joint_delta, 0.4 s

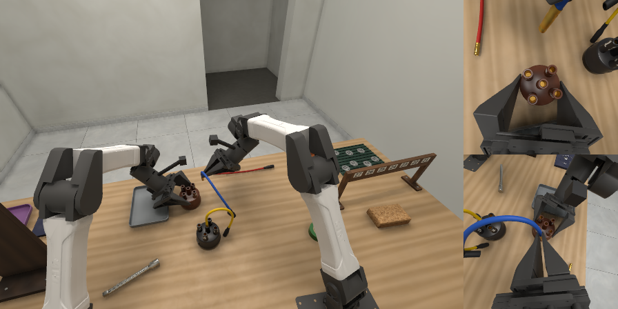R joints 19 40 69 63 40 79, 435 0 137, -17 75 -64, 86 43 28, 6. L joints 14 39 86 53 50 91, 439 59 42, -14 -63 -77, -97 22 -1, 70. Camera -76 -12 654, 75 -11 -65, -15 -99 0

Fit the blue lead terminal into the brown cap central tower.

R494545472525459603495 L500500500500500500495
